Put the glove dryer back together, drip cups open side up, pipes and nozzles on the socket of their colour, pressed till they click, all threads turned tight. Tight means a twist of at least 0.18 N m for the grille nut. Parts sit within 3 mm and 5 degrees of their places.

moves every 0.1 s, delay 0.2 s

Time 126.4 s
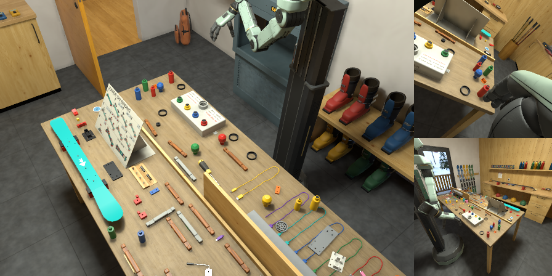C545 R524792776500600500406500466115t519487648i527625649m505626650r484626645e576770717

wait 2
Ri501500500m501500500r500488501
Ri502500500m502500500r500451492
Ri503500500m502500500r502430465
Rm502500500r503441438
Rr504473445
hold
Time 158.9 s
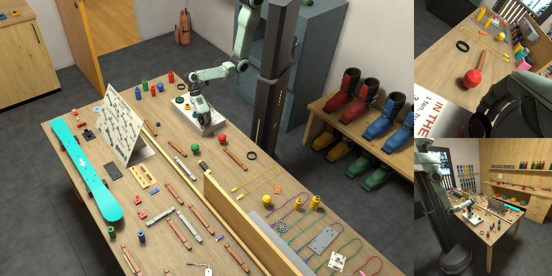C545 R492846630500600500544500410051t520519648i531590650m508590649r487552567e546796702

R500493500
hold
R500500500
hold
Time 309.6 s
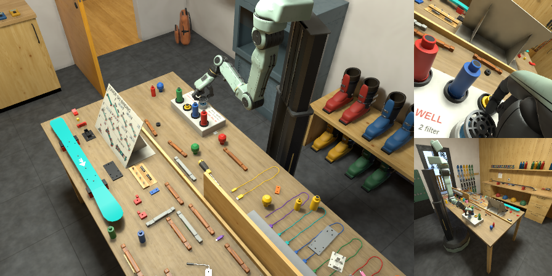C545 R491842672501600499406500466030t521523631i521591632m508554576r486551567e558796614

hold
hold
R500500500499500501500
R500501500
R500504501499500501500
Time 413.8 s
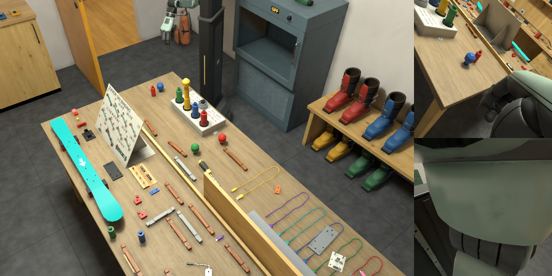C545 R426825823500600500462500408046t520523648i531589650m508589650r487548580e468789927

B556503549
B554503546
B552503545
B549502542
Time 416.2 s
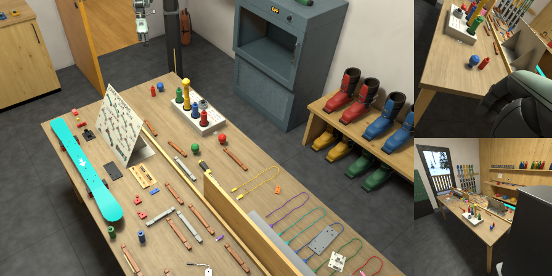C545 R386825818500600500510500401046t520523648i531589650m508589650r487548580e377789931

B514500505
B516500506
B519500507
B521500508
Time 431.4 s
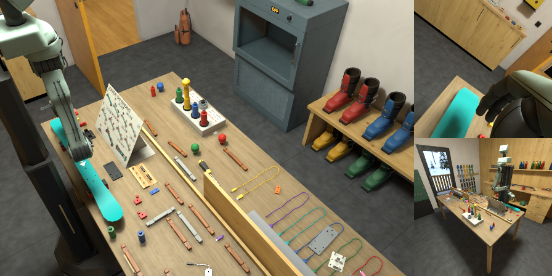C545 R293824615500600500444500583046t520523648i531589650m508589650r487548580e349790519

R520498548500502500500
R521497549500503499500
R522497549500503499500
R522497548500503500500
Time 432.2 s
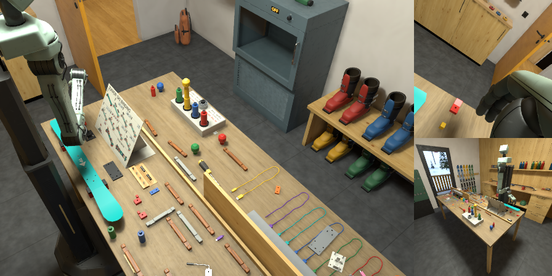C545 R311821654499600500450500587046t520523648i531589650m508589650r487548580e334796554

R532497542501503500500
R535497539501503500500
R538497536501503499500
R539497534501503499500
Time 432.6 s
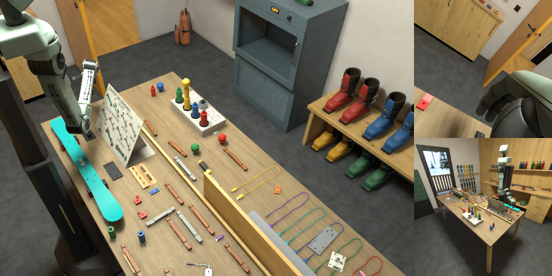C545 R325820674499600500453500588046t520523648i531589650m508589650r487548580e337794572

R542498532
R543498530500502500500
R545498527500503500500
R546498524501503499500
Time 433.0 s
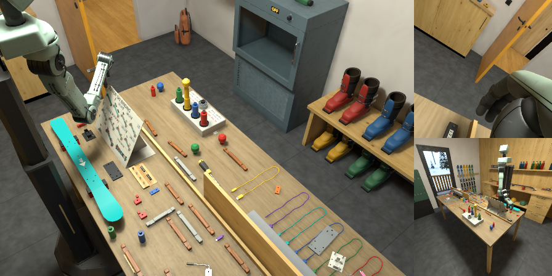C545 R343819689499600500456500590046t520523648i531589650m508589650r487548580e344789587

R547497523501502499500
R548497523501502499500
R548498523500502499500
R547498523500502499500
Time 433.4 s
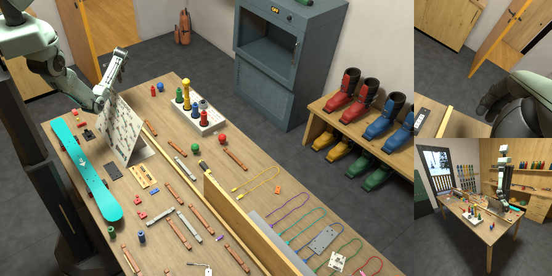C545 R365818700499600500460500591046t520523648i531589650m508589650r487548580e354782598

R547498523501502499500
R546498523501502500500
R544497522501503500500
R542497520
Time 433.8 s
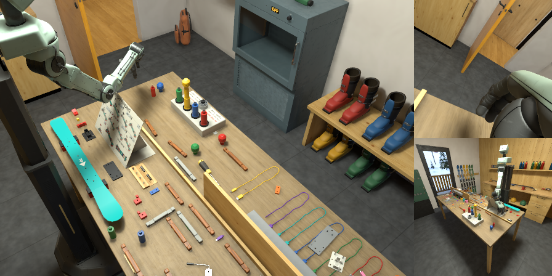C545 R386817710499600499462500593046t520523648i531589650m508589650r487548580e366771610

R534498517501501499500
R526499513501501499500
R514500507500501499500
R504499502
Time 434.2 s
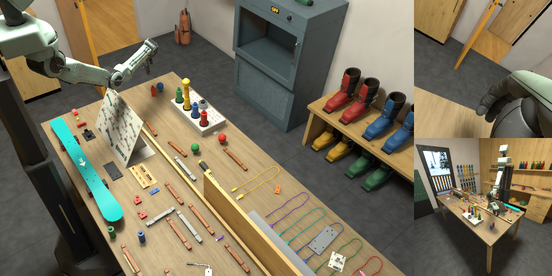C545 R403816718499600500465500594046t520523648i531589650m508589650r487548580e376758619

hold
hold
hold
R500504500e499504499
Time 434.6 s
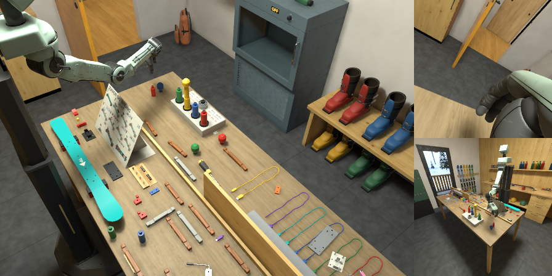C545 R406816719500600500465500594046t520523648i531589650m508589650r487548580e377757619

R500510500e500510499
R500517500e500517500
R500522500e500521500
R500526500e500522500
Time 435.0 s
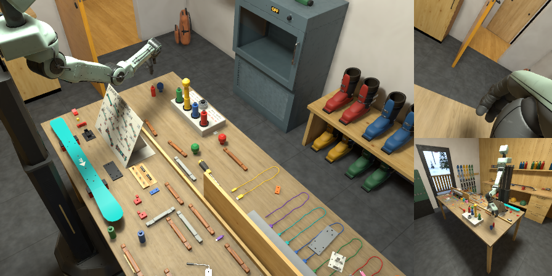C545 R406819719500600500465500594046t520523648i531589650m508589650r487548580e376761619

R500525500e500522500
R500522500e500522500
R500520500e500522499
R500521500e500522499
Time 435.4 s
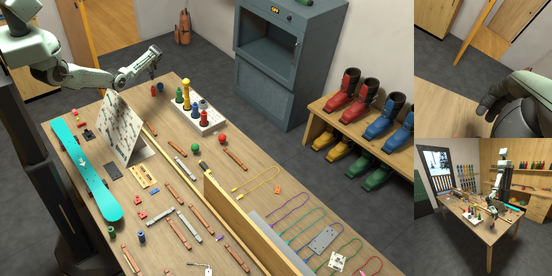C545 R406831719500600500465500594046t520523648i531589650m508589650r487548580e376771619

R500521500e500522500
R500519500e500522499
R500515500e500522499
R500508500
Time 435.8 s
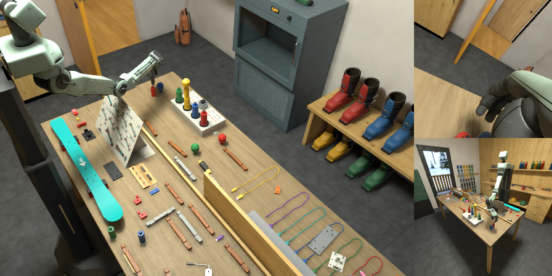C545 R406840719500600500465500594046t520523648i531589650m508589650r487548580e376781619

hold
hold
hold
hold
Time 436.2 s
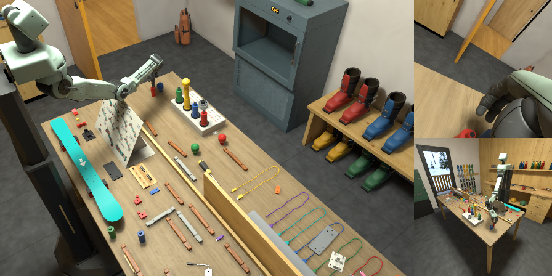C545 R406843720500600500465500594046t520523648i531589650m508589650r487548580e376783619

hold
R500503500
R500504500501501500500
hold
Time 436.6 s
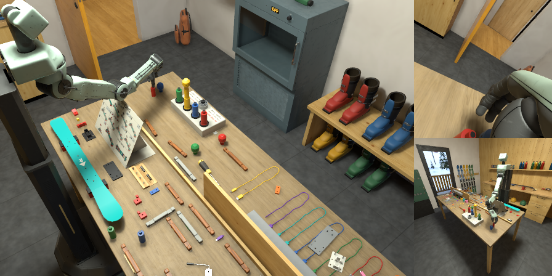C545 R406844719500600500465500594046t520523648i531589650m508589650r487548580e376783619

hold
hold
R500507499
R500514499t500501500i500498500m500498500
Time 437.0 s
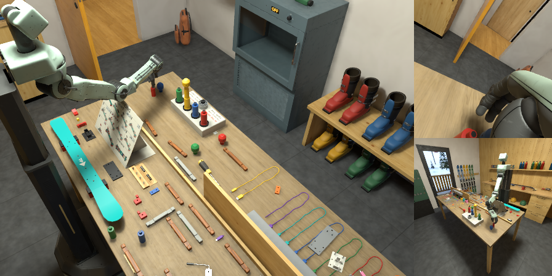C545 R406844720500600501466499594046t520523648i531589650m508589650r487548580e376784619

R500520499t500504500i500495500m500495500
R500522500
R499520500t500504500i500495500m500495500
R500515500t499503500i500495500m500495500
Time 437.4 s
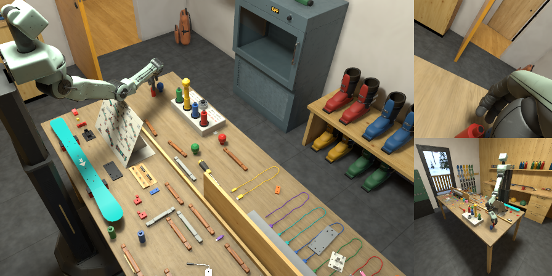C545 R406852719500600500466500594039t520526648i531585650m508585650r487548580e377783619

R500508500t499503500i500495500m500495500
Rt500503500i500495500m500495500
Rt500504500i500495500m500495500
Rt500504500i500495500m500495500
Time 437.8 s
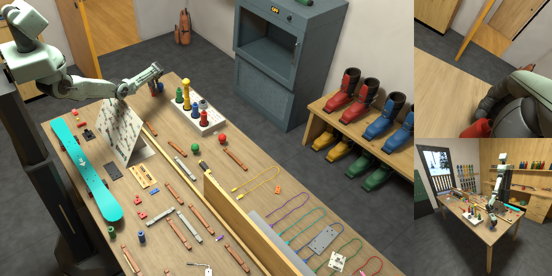C545 R405856719500600501466499594029t519530648i531578650m508578650r487548580e377782620

Rt500504500i500495500m500495500
Rt500499500i500497500m500500499
Rt500505499i500498499m500498499r500500499
Rt501510497i499497498m500496498r500500496
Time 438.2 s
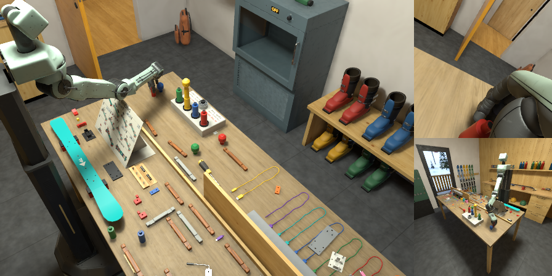C545 R405856719500600501466499594024t519531649i531574650m508575650r487548580e377782620

Rt501512497i499496498
Rt501509498i499497499r500500496
Rt501507499i499496499r500500497
Rt501508499r500500497
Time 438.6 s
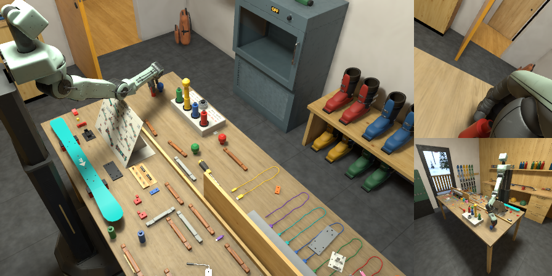C545 R405856719500600501466499594023t520533648i531575650m508575650r487549576e377782620

R501498499r500500497
R502489499r500501497
R504479497t500509498i500495499r500501497
R512468492r500501497
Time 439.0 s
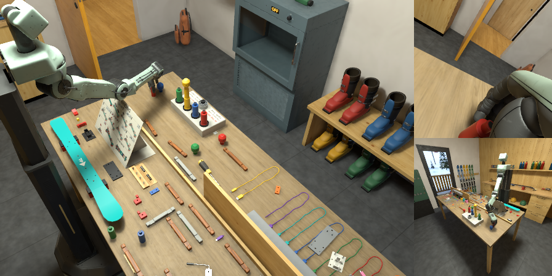C545 R406854719500600501466499594023t520533649i530575650m508575650r487549572e377783619

R520462487499499500500t500510497m499495498r500501497
R526458485t501511497i499494498
R528458484r500501498
R528459482m500494498r500502499
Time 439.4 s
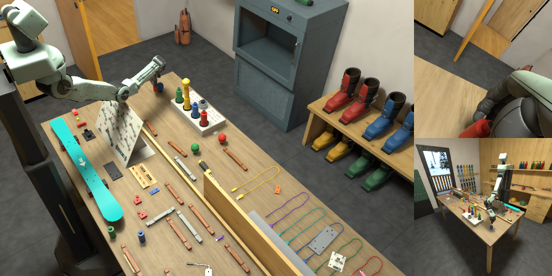C545 R414838714501600500465500594022t519533648i531574650m508575650r487550569e380784616

R527459480t501511497
R527460479
R527459478500501500500
R526460476500502500500
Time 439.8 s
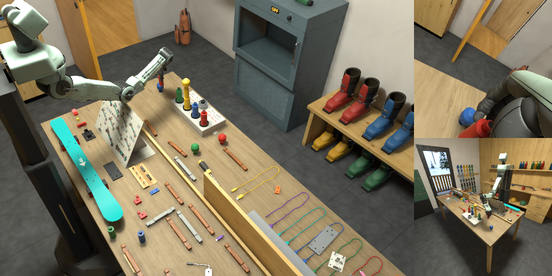C545 R426820705500600501465500594022t519533648i531574650m508575649r487552567e387781614

R526460475499502501500
R525460475499502501500
R525461475499503500500
R526463473499503500500
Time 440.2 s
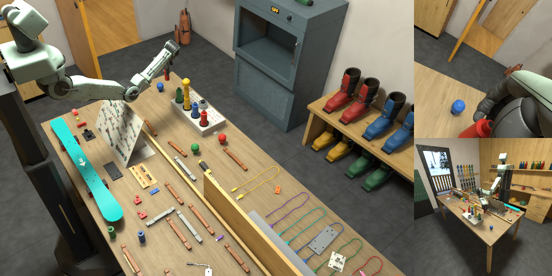C545 R438800693500600501469499595022t519533648i531574650m508575649r487552567e395777610

R527464471500503500500
R528467469500503500500
R529471467499504501500
R530478465499504501500
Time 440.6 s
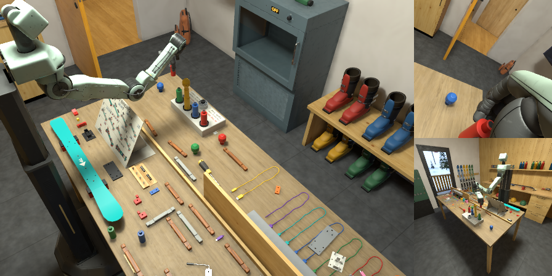C545 R449787681501600501473499596022t519533648i531574650m508575649r487552567e404772606

R532484464500504500500
R533493462500504500500
R533501460499503500500
R533512462499503500500
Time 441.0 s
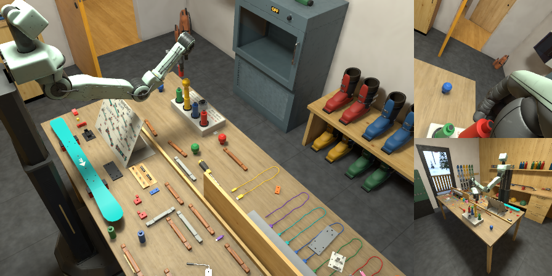C545 R463779665500600501480499598022t519533648i531574650m508575649r487552567e412768597

R532519464500503500500
R529526466500502500500
R528530469500502499500
R527534471
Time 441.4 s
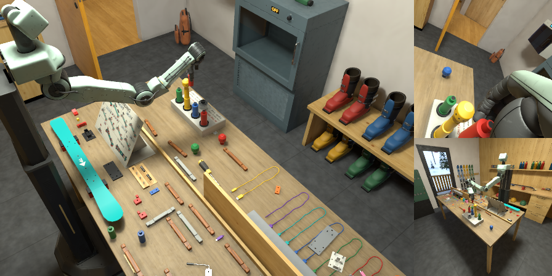C545 R477787648499600501483499599022t519533648i531574650m508575649r487552567e417768587

R525536472499501500500
R523537474499501500500
R521536478500501499500
R513531485500501499500
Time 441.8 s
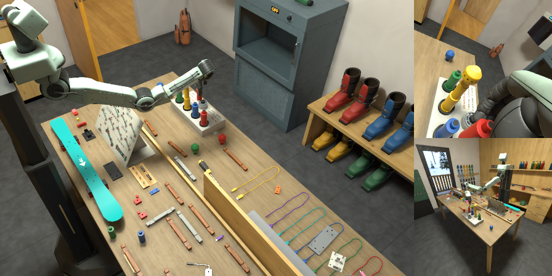C545 R488804635499600500485500599022t519533648i531574650m508575649r487552567e420769579

R505523493
R501513498
hold
hold
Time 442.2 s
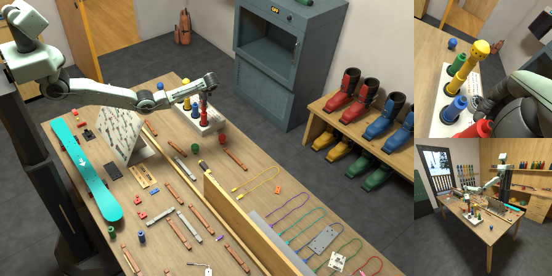C545 R492814631500600500486500599022t519533648i531574650m508575649r487552567e420770577

hold
hold
R500500501t502522494i498489497m500490496r500499501
R501501502t504536487i497483494m499484493
R501503502t505541483i497480492m499481491
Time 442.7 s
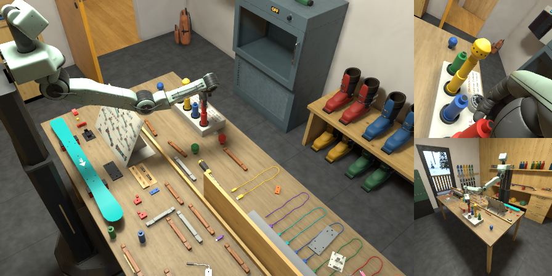C545 R492814631500600500486500599022t519533648i531574650m508575649r487552568e420770577

R500505501t505541482i496478491m499479490
R500507500r500500499
R500506500
R500503500
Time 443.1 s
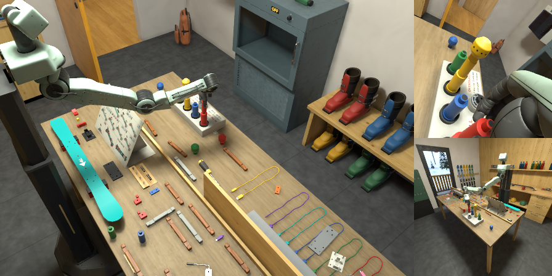C545 R492816632500600500486500599020t520535648i531574650m509575649r487551568e420770577

R500501500
hold
hold
R500507500
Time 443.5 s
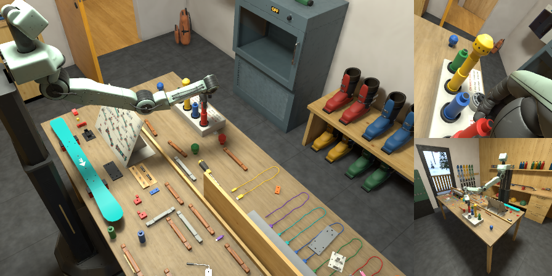C545 R492817632500600500486500599020t520535648i530574650m510575649r487551567e420770577

R500515500
R500518500
R499521500
R500521500
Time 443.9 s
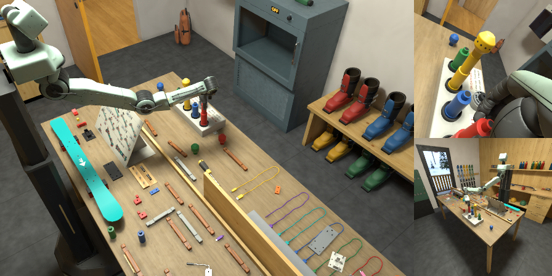C545 R492820632501600501486499599020t520535648i530574650m510574649r487551567e420770577

hold
R501514501
R501509501
R501503501
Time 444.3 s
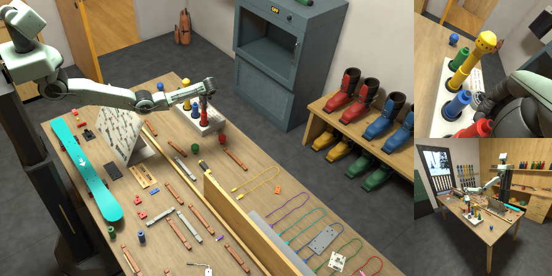C545 R492820632501600501486499599020t520534648i530573649m510574649r487551567e420770577

R500498501
R500497501
hold
hold
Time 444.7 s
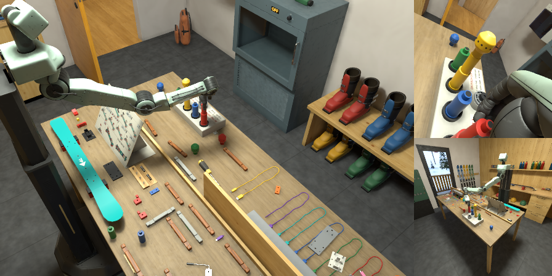C545 R492820632500600500486500599020t520534648i530573649m510574649r487551567e420771577

R501498501t502522494i499489497m498489496
R501499501t501500500i500499500m500499500
Rt500499500i500501500m500501500
hold
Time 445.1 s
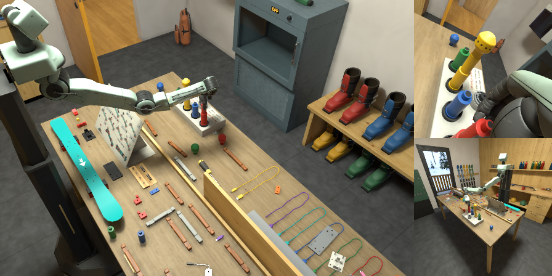C545 R492820632500600500486500599022t520533648i531574650m509574650r487551567e420770577

R500500500t499501499i499501499m500501499
Rt499501500i499501500m500502500
Rt499497499i500505500m501506500r500500501
Rt499494500i500510500m500509500r500498506
Rt499493500i501510500m499509500r500499506
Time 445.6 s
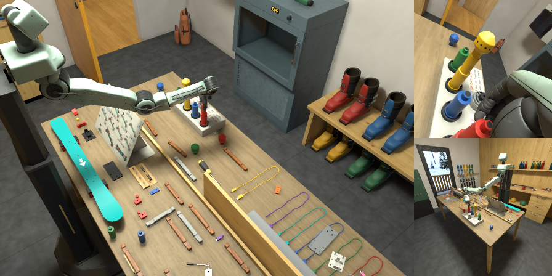C545 R492820632500600500486500599028t520530648i530577650m510578649r487551568e420770577

Rt500497500r500499507
Rt500499500r500499506
Rt500501500r500499505
R500498500r500499503
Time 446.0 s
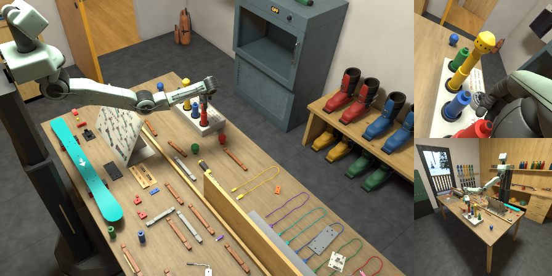C545 R492820632500600500486500599042t519525648i531587650m509586649r487549576e420770577

R500489500r500500502
R500477499
R499464497500501500500
R499457492500502500500t500498500i500502500m499502500
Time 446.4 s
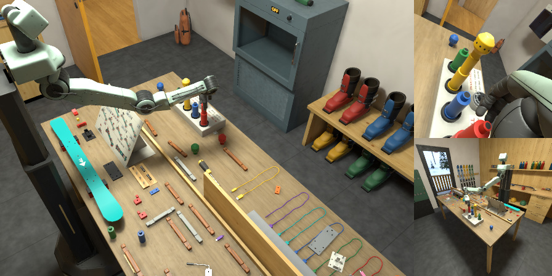C545 R492816632500600500486500599042t519525648i531587650m509586649r487549579e420769577

R497469476500505500500
R495486460500509501500
R494501451500511501500
R495508447500511501500
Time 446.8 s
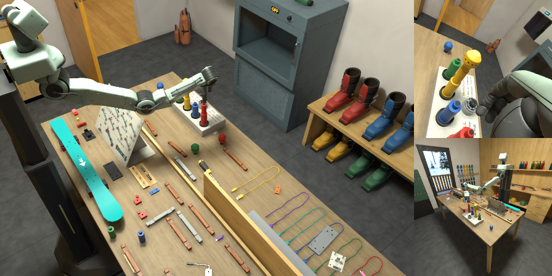C545 R491801624501600500492500600045t519524648i531589650m508588649r487549580e419774571

R494512447500511501500
R494512448500512501500
R494512448499512501500
R494511448499512500500
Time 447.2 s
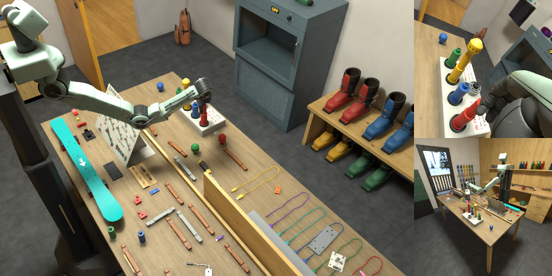C545 R489804601501600501510499599046t519524648i531589650m508588649r487549580e413786559

R494510448500511500500
R493510448500511501500
R492511448499511501500
R491511449499512501500
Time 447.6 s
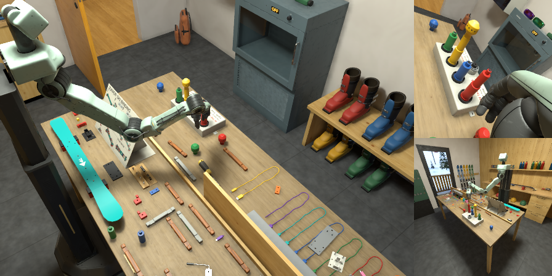C545 R486809578501600501528499596046t519524648i531589650m508588649r487549580e406794547

R490511449499512500500
R488510449499512500500
R486510450499512500500
R485511451500511500500
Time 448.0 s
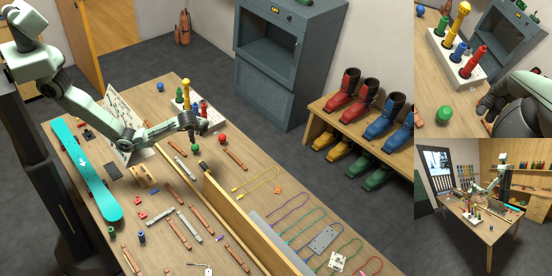C545 R481814554501600501545499589046t519524648i531589650m508588649r487549580e397800537

R484511451500511501500
R483510451499512501500
R480511452499512500500
R479511453499512500500
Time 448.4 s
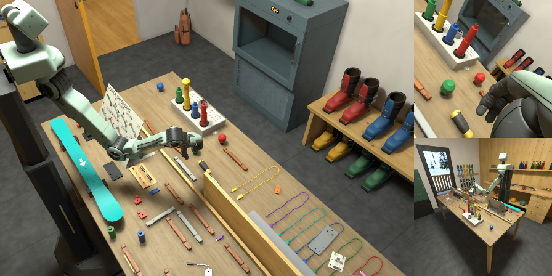C545 R474818532500600501561499579046t519524648i531589650m508588649r487549580e388805529

R478510454499512501500
R476510454500512501500
R475511454500511500500
R474510455499511500500
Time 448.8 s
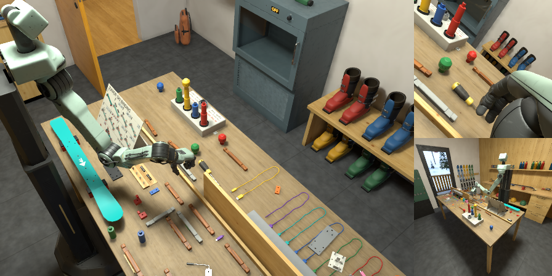C545 R464823511500600501575499566046t519524648i531589650m508588649r487549580e379809523

R473510456499512500500
R471510457499512501500
R470510457499511501500
R471510457499511500500
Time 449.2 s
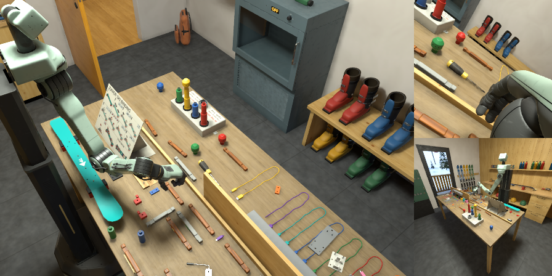C545 R452828491501600501586499551046t519524648i531589650m508588649r487549580e369812519

R471511457500512500500
R470510457500512501500
R470510458499511501500
R470510458499511501500
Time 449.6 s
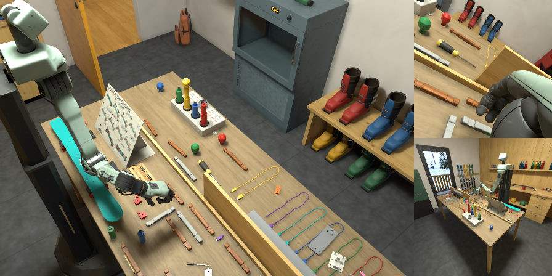C545 R438833471501600501594499535046t519524648i531589650m508588649r487549580e362813515

R471510458499511500500
R473511460499511500500
R482516474499507501500
R493520489499503501500
